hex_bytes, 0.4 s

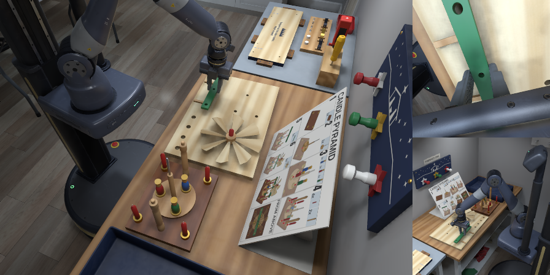R 29 725 850, -5 100 3, 94 6 -34, 27. Base. Camera 774, 0 77 64, 100 0 0

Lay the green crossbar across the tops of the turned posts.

6748026B3800800800D68800800800
